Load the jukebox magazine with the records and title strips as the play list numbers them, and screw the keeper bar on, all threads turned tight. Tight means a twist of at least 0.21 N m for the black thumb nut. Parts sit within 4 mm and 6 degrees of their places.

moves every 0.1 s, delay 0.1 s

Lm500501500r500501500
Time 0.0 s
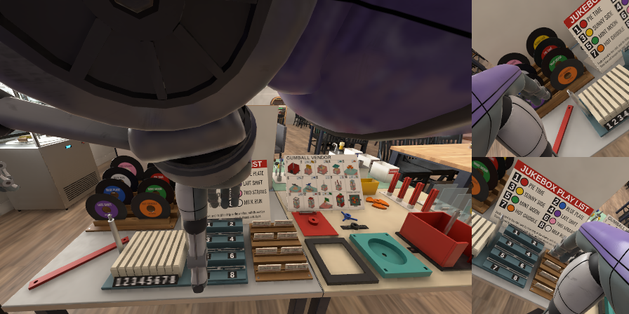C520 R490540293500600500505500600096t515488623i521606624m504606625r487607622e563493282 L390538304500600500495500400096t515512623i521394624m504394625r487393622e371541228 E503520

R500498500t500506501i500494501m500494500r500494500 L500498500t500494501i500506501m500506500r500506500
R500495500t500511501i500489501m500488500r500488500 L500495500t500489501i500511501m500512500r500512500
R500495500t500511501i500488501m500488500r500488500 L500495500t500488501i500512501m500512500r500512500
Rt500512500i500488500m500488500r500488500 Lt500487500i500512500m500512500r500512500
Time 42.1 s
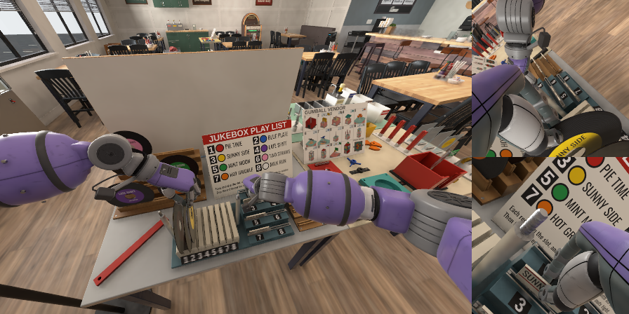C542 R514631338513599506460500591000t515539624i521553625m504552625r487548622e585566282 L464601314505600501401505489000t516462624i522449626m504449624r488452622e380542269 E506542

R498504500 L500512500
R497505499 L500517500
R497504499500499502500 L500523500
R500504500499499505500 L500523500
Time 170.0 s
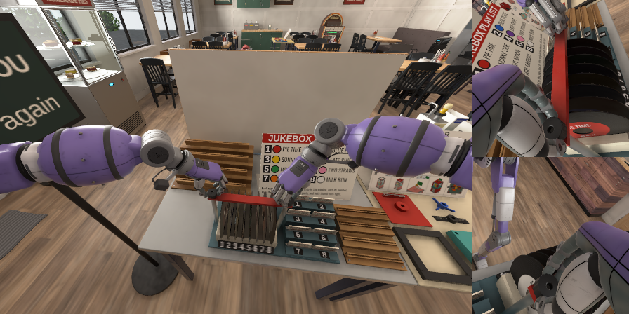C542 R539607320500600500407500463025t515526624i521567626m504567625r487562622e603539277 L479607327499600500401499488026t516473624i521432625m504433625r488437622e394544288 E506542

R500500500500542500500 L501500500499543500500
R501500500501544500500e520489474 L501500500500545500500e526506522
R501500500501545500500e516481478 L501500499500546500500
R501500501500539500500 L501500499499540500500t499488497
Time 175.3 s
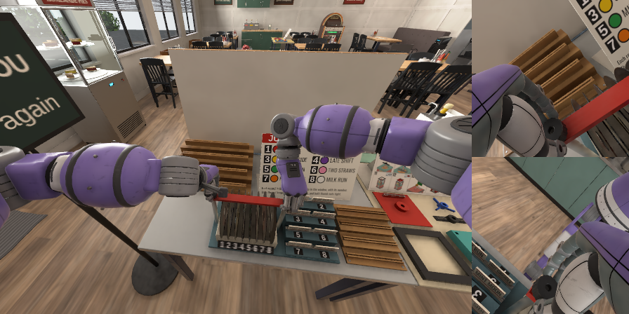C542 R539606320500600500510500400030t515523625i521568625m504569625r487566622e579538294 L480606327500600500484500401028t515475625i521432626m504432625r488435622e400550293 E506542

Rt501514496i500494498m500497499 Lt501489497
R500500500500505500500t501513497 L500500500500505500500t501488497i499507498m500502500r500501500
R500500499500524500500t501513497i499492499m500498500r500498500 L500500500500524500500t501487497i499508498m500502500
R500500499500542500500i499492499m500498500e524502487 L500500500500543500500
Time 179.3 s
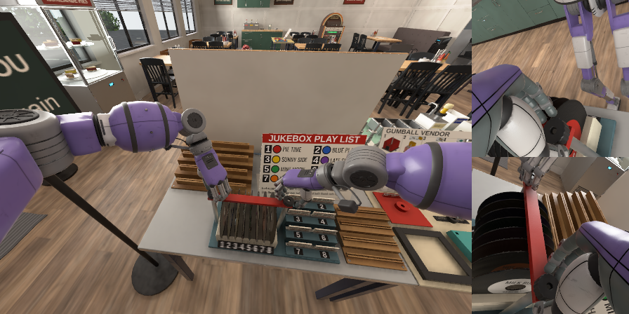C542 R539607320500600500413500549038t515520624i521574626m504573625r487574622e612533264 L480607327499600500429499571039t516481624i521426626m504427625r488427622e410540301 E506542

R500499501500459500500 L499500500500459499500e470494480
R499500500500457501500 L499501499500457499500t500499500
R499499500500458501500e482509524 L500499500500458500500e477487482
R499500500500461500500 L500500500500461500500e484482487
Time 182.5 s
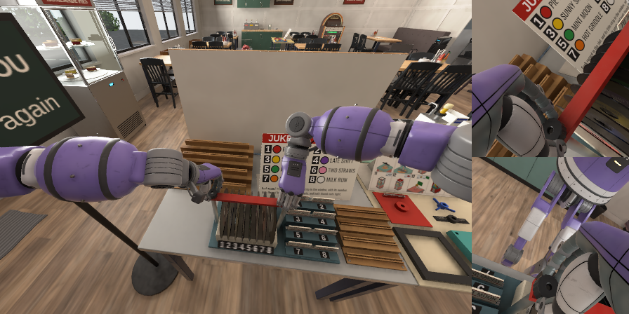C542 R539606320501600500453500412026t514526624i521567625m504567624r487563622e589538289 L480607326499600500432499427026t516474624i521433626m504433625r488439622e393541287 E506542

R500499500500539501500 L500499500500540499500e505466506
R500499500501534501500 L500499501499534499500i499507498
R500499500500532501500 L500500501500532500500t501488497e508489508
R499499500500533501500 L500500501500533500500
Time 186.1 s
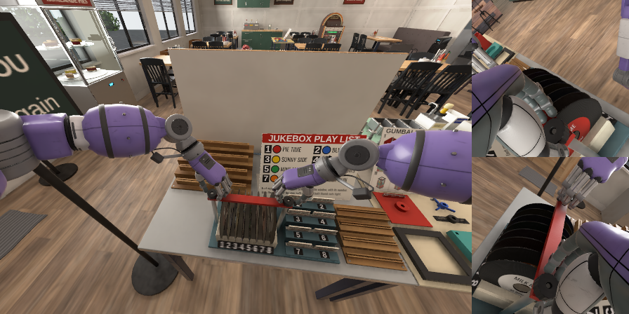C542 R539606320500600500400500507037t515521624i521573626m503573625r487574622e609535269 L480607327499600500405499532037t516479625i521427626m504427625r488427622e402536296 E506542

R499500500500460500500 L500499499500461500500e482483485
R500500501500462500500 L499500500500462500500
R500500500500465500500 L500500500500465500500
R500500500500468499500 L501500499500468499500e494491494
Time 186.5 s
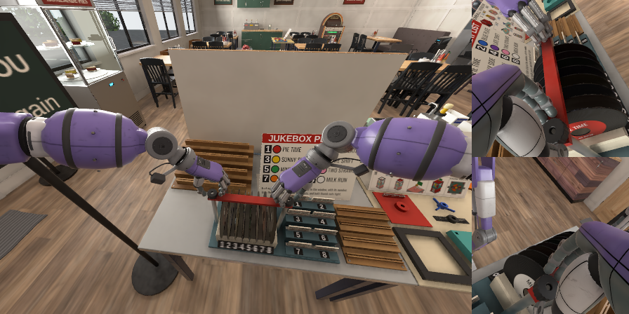C542 R539607320499600500409499458037t515521624i521573626m503573625r487574622e603537277 L479607327499600500401499483037t516479624i521427626m504427625r488426622e397530292 E506542

R500500500500470499500 L501499499500470499500e491506492
R500501500500470499500 L500500499500470500500e490523491
R500500501500465499500 L500500500500463500500e493534492
R500501500500458499500 L499501501500456500500e501536498
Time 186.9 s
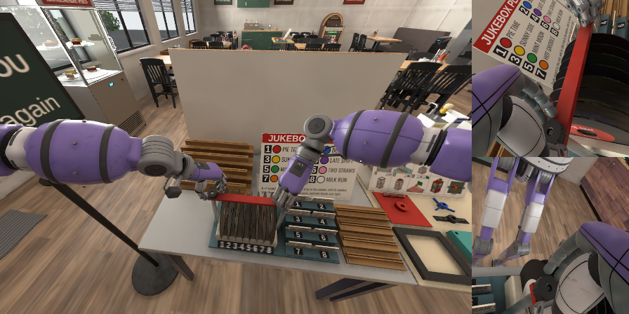C542 R539607320500600500444500417037t515521624i521573626m503573625r487574622e591539287 L480607326499600499424499435037t515479624i521427626m504427625r488426622e393537288 E506542

R500500500500452500500e468496521 L499500502501450500500
R500500500500448500500 L500499502501447500500
R500500501500462499500 L501498501501461500500
R500500501500484499500 L501500500501483501500
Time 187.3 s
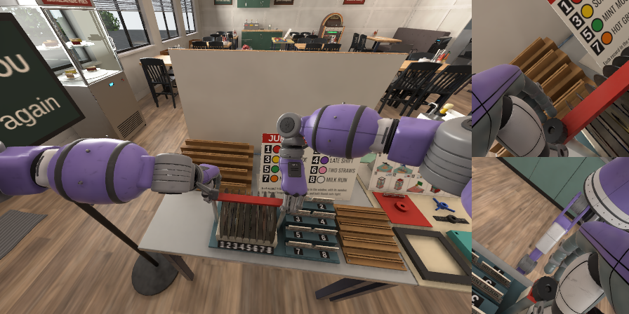C542 R539607320499600499507499400037t515521624i521573626m503573625r487574622e580538294 L480606327501600500481500402037t515479624i521427626m504427625r488426622e400546293 E506542

hold
R500500500
Rt500501500i500498500m501499500r500498500 Lt500499500i500502500m500501500r500501500
Rt500505500i500494500m501495500r500494500 Lt500495500i500506500m500505500r500505500
Ri500494500m500495500 Li500506500
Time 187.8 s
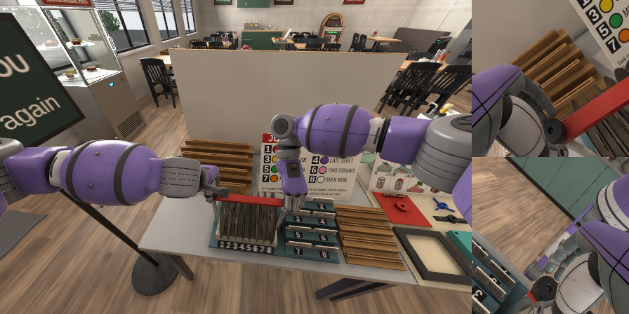C542 R539607320500600500510500401036t515521624i521572626m504572625r487573622e579538294 L480606327500600500485500401036t516479624i521428626m504427625r488427622e401547294 E506542

Rt500505500i500494500m500495500r500494500 Lt499496500i500505500m500505500r500505500
Rt500501500i500498500m500501500r500494500 Lt499497500i500502499m500504500r500504500
Rt501506499i500496499m500500499 Lt500499500i500503499m500501500r500506500
Rt501511497i500494498m500499499 Lt501494499i500506499m500501499r500505500
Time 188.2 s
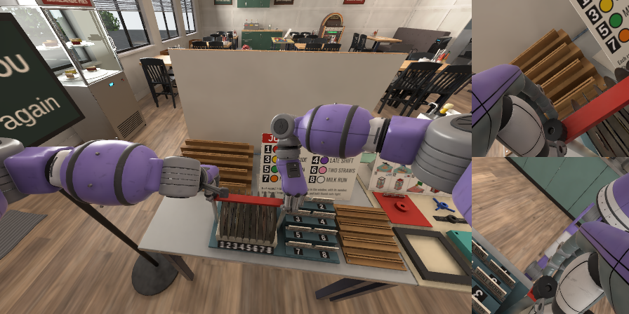C542 R539607320500600500510500401028t515524625i521567626m504568625r487566622e579538294 L480606327500600500485500401028t515475624i521432626m504432626r488433622e401547294 E506542

Rt501513497i500493498m500497499 Lt501490497i500508498m500502498
R500500500500501500500t501513497i500492498m500497500 L500500500500501500500t501489497
R500500499500516500500r500498500 L500500500500516500500i499508498m500504499r500502500
R500500499501537500500e521500489 L500500500499538500500
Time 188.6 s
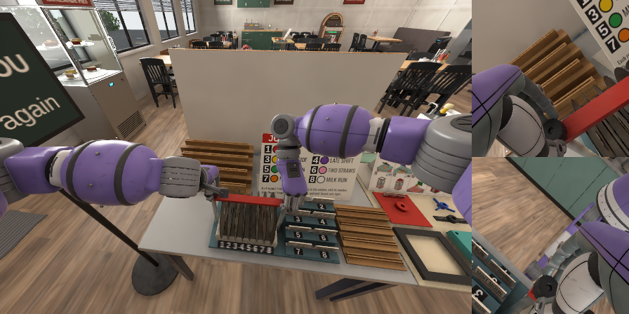C542 R539607320500600500507500400026t515526624i522567626m504567625r487563622e581538293 L480607327500600500481500402026t516474624i521434625m504432624r488438622e399546292 E506542

R500500499500547500500i499492498 L500500499499548500500t500489498
R500500500500549500500 L500500499500550499500t500488497i500509498e485473489
R500500500500544500500 L500500499500546499500e497463500
R500499500500537501500 L500500500500538499500e505465506
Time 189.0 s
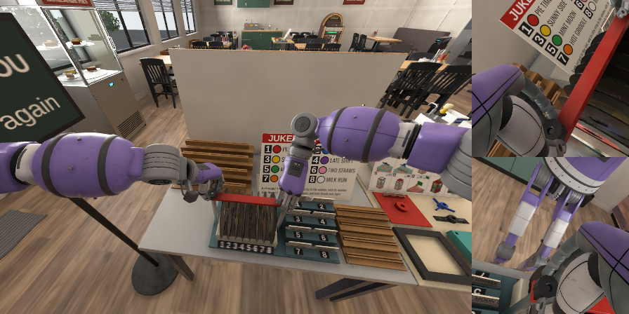C542 R539607320501600500443500418025t514526624i521567626m504567625r488561622e593538286 L480607326499600500424499435025t515474624i521434625m504433625r488439622e393535288 E506542

R500499500500533501500 L500500501500533499500
R500500500500532501500t504512497m500497499e522497480 L500500501500531500500e509491508
R500500500500533500500 L500500501500533500500
R500500500500535500500 L500500501500536500500
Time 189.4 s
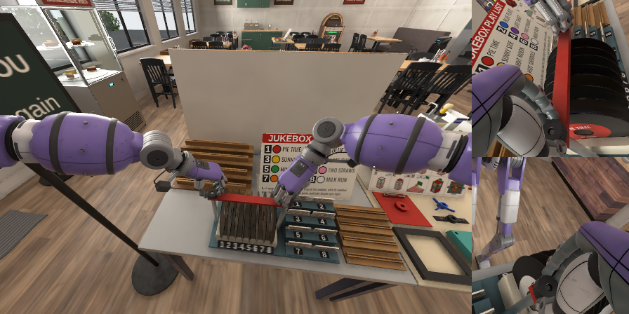C542 R539607320500600500414500450025t514526624i521567626m504567625r488561622e600538280 L480607327500600500404500473025t516474624i521434625m504434625r488439622e396529291 E506542

R501500500500535500500 L501500501500537500500e514514513
R501500500501538500500e520490476 L501500501500540500500
R501500500501543500500e517482478 L501499500500545500500
R501500500500542500500 L501499500499543500500
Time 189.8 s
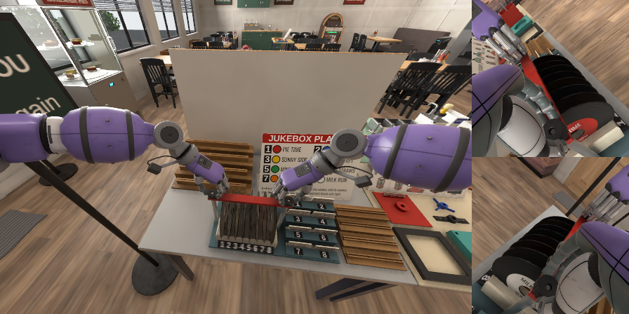C542 R539607320501600500400501510025t515527624i521567626m504567625r488561622e610533268 L479607327500600501406500535025t517474624i522434626m504434625r488439622e404535298 E506542

R501500500500535500500e506480490 L502500501499536500500
R501500500500531500500e504489492 L502500500500532501500
R501500499500529500500e506506490 L502499500500531501500t497487497i499508498m500501500
R501500499500532500500e507522489 L502500500500534501500
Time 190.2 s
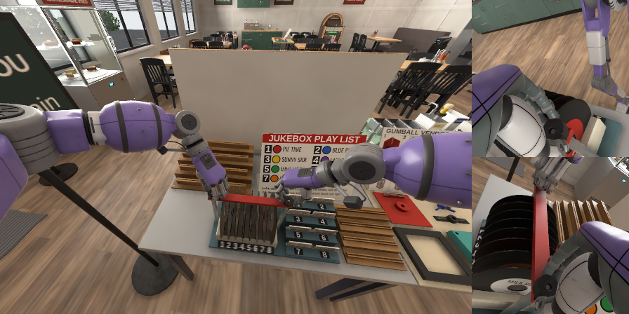C542 R539607320500600500418501557025t515527624i521567626m504567625r488561622e613530264 L480607327500600500437500577025t518474624i522434626m504434625r488439622e415537304 E506542

R501500500500537500500e506532490 L502500500500538500500
R501500500500541500500e501534496 L502499500500541500500
R501500500500547499500 L502499500500547501500
R501500501501552499500 L502500499501553501500e537496511
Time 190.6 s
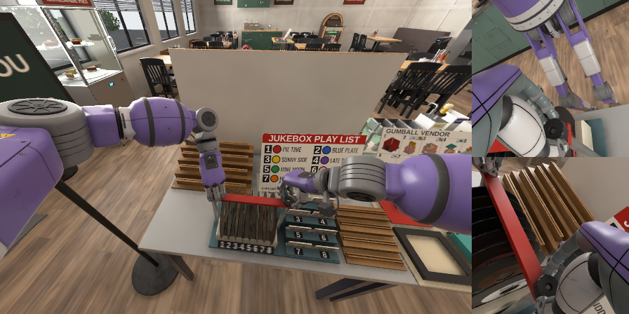C542 R539607320500600499460501592025t515527624i521568626m504567625r487561622e613542263 L479607327501600500488500599025t518474624i521434626m504434625r488439622e428538309 E506542

R501500501501555499500t502510497i499490497m500496498 L503500499501556501500
R502499500501551500500 L503499499500551501500t496488497m500502499e527493505
R502499500500531499500 L502499499499531501500
Rt501512497i499491498 L502499498500512501500
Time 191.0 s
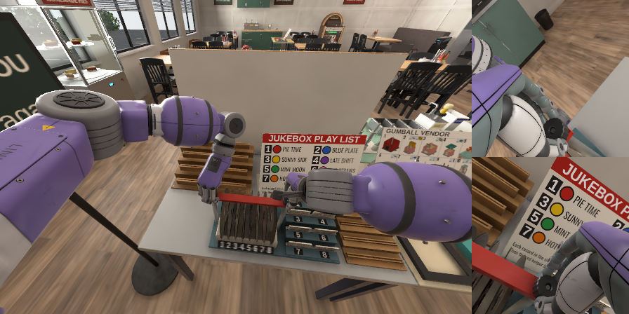C542 R539607320499600501531500595025t516526624i521567625m504566624r487561622e604549274 L479607327501600500557500582025t517473624i521433626m504433625r488439622e438535311 E506542

R501499499500502499500
hold
hold
R501499499499478500500t500508499i500494499m501499500 L502500498500478500500t497492498i499507498
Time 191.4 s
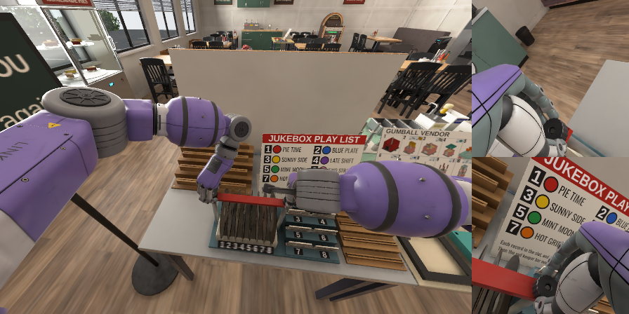C542 R539607320500600500535500594025t516526624i521567626m504566624r488561622e603549274 L479607327500600500560500580025t516473624i521433626m504433625r488439622e439535311 E506542

R501500499499456500500t500502500i500498500m500499500e528484470 L502500498500455500500t499498500i500502500m500501500e481507497
R501500499500447500500t500499500i500501500m500501500r500501500 L503499498500446500500t501501500i500499500m500499500r500499500
R501500499500446500500i500501500m500501500r500502500 L503499498500446500500t501501500i500498500m500498500r500498500e467504492
R501500499500452500500t499498500i500501500m500502500r500503500e514478482 L500500499500452500500t501501500i500498500m500497500r500497500
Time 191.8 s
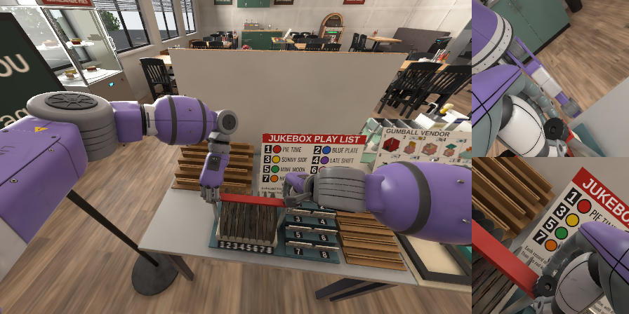C542 R539607320501600499476501597028t516525624i521569626m504567624r487562622e613542263 L480606327500600500503500600029t516476624i522431626m504433625r488439622e428537309 E506542

R500500499500457501500t500497500i500501500m500503500r500503500 L498500500499458500500t501501500i500498500m500497500r500497500
R499499499500462501500t500496500i500502499m500504500r500504500 L498500500499463500500t500504500i500494500m500496500r500493500
R500500500500465501500i500502499 L499500499500464500500i499496499r500490500
R501499501500466501500t500499500 L499500499500464500500e470496485
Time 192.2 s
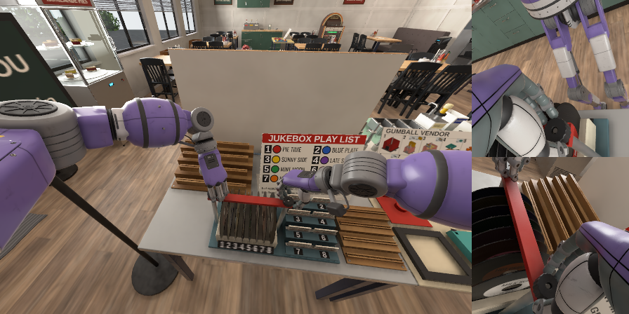C542 R539607319501600500428501569033t516522624i521571626m504570624r487565622e614537261 L480607327500600500451500587034t516478624i522428626m504429625r488435622e418538306 E506542

R501500501500465500500i500502500m500501500r500506500e493498512 L499500500500465499500t499501500
R500500501500460500500t499499500i500501500m500501500r500507500 L499500500500461499500t499500500
R499500500500456501500m500501501 L499501500500457500500
R498499499499458501500m500501501e483509524 L499500500500458500500e475489481
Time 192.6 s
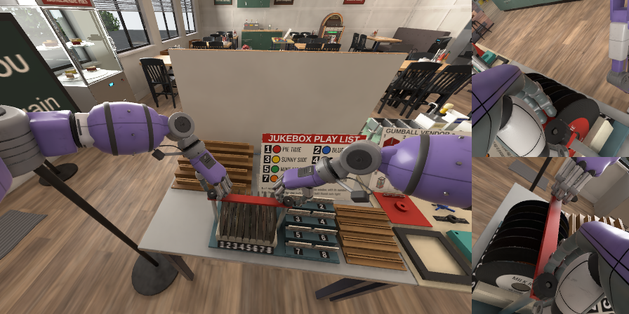C542 R539607320501600500401501515037t516521624i521573625m504572625r487573622e610538268 L480607327500600500408500540039t515480624i521426625m504427625r488427622e402535296 E506542

R499499500500461500500 L500500500500461500500i500501500e483480486
R500500500500463500500 L500500499501463500500
R500501500500466500500 L500499499501466500500
R500501500500469499500 L500500499500469499500e495488494
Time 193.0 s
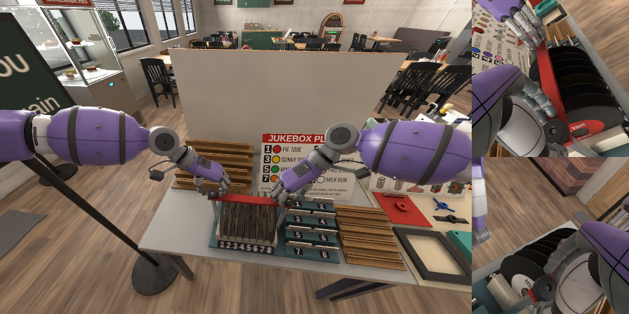C542 R539606320499600500406500465038t515520624i521573625m504573625r487574622e604539276 L479607327499600500400499490038t515480624i521427625m504427625r488427622e398529292 E506542

R500500500500471499500 L500500499499471499500e492505493
R500500501500471499500 L500500499499471499500e490521492
R500500500500466499500e475498520 L500500500500465500500e491534492
R500499500500458499500 L500500501501457501500e497538496
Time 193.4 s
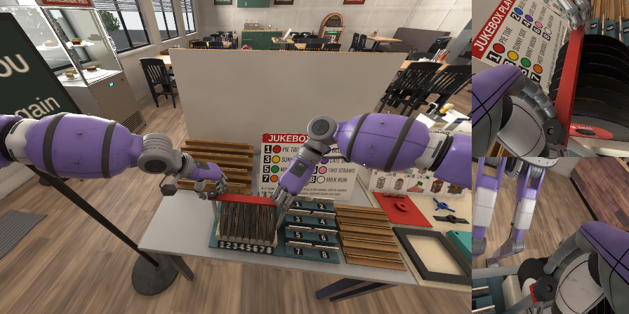C542 R539606320500600500436500423038t515520624i521573625m504573625r487574622e592540286 L480607326500600499418499443038t515480624i521427625m504427625r488427622e393534288 E506542

R500500500500453500500 L500499502501451500500
R500502500500450500500e470497518 L500500502501447500500
R500500501500460499500 L501499501501458500500
R500499501500479499500 L501500500501478500500
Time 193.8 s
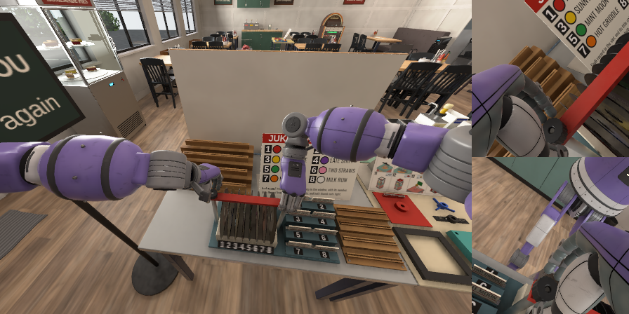C542 R539607320499600500500500400038t515520624i521573625m504573625r487574622e580539293 L480607327500600499474499403038t515480624i521427625m504427625r488427622e400544293 E506542

hold
L500500500
hold
R500501500t500505500i500495500m500495500r500494500 Lt500495500i500504500m500505500r500505500
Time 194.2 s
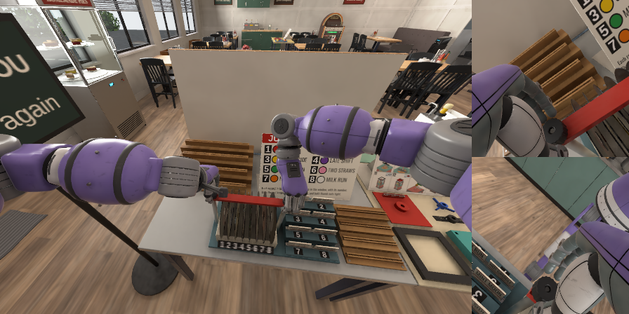C542 R539606320500600499510500400038t515520624i521573625m504573625r487574622e580539294 L480607327500600500485500401038t515480624i521427625m504427625r488427622e401545294 E506542

hold
Ri500495500m500494500r500494500 Lt500495500i500504500m500505500r500505500
Rt500499500i499500500m500499500r500495500 Lt500495500i500504500m500504500r500504500
Rt500504499i500499499m500500499 Lt500498500i501500500m500501500r500504500
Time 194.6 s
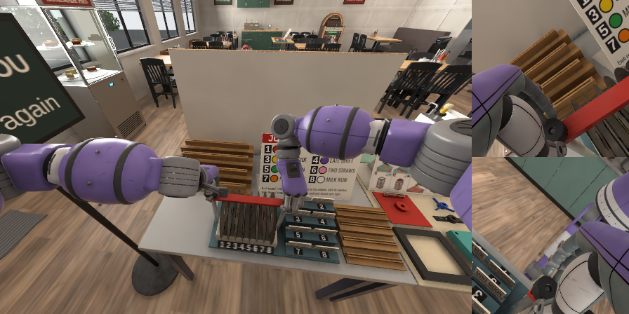C542 R539607320500600500510500400029t515523624i521568625m504567626r487567622e580539294 L480607327500600500485500401029t515475625i521431625m504432625r488432622e401545294 E506542

Rt501509498i500496499m500499499 Lt501494498i500502499
Rt501513498i500494499m500497499 Lt501489497i500505499m500502499
Lt501488497i499506499m500503499
R500500499500511500500t501512498i500494499m500497500r500498500 L500500500500512500500t501488497i500507499m500504499r500502500
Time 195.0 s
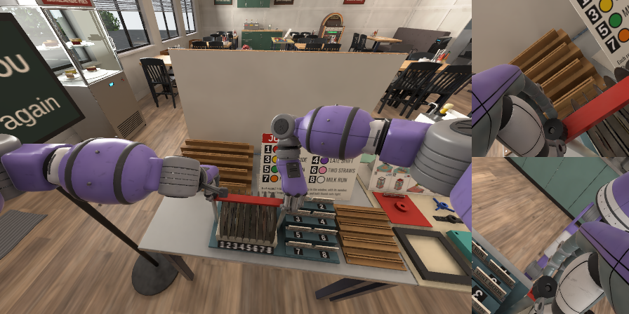C542 R539607320500600500509500400026t515525624i521567625m504566625r487565622e580539294 L480607327500600500485500401026t515474624i521432625m504432625r488435622e401545294 E506542

R500500499500533500500t501512497 L500500500500534500500
R500500499500546500500e527502485 L500500500500546500500e477484482
R500500499500546500500 L500500499500547500500t500488497
R501500499500542500500 L500500499500543500500e493478495
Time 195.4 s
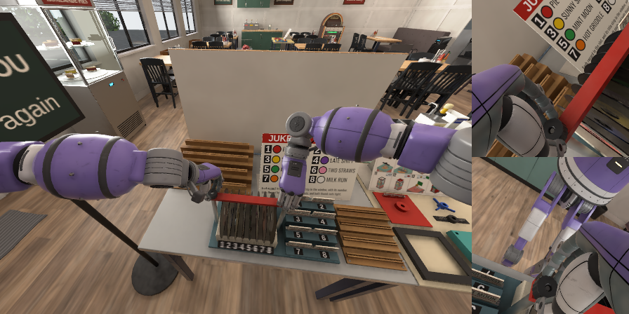C542 R539606320500600500456500410025t514526624i521566625m504566625r488563622e589540289 L480606326499600500433499425025t516473624i521433625m503433625r488437622e393539288 E506542

R501500500500539501500 L500500500499539499500
R500500500500536501500 L500500501500535499500
R500500500500534500500e522497480 L501500501500533500500
R500500500500534500500 L501500501500534500500
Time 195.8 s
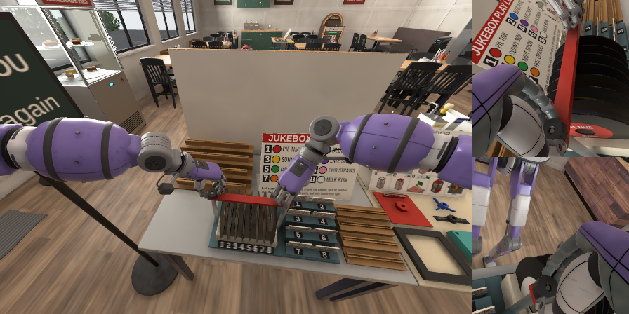C542 R539606320501600500416500446025t514526624i522567625m504566625r488563622e599540280 L479607327500600500405500470025t516474624i521433625m503433625r488437622e394532289 E506542

R501500500500535501500 L501500501500535500500e512506511
R501500500500536501500 L501500500500537500500
R501500500500538500500e520492476 L501500500500540500500
R501500500500542500500t503511497i499493498m501496498 L501500500500543500500
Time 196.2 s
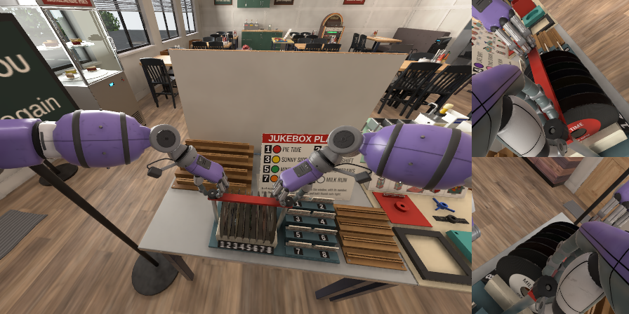C542 R539607320500600500400500497025t514526624i522567625m504567625r488563622e608538270 L479607327500600500403500523025t517474624i522433625m504434625r488437622e400536294 E506542

R501500500501542500500e514482481 L502500500500543500500e530507522
R501500500501538500500 L502500500499540501500t497488497m501503499
R501500499500535500500e507491489 L502499500499537501500
R501500499500534500500e507508488 L502499499500536501500
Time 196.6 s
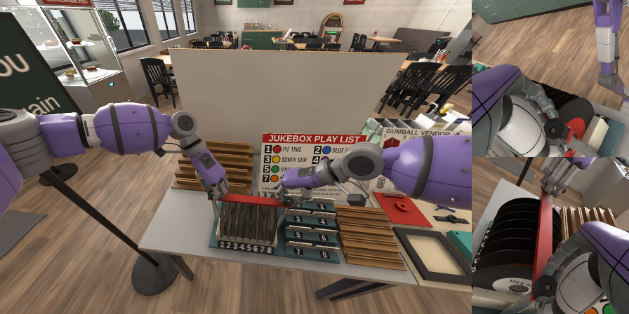C542 R539606320500600500415500552025t515527624i521568625m504567625r488563622e613532263 L479606327501600500432500573025t518474624i522433625m504434625r488437622e412539302 E506542

R500500499500536500500e506523488 L502500499500537501500
R501500500500538500500e502531491 L502500499500539501500
R501500500500542499500e497532499 L501500499500544501500t494488497
R501500500501548499500 L501500499500549501500
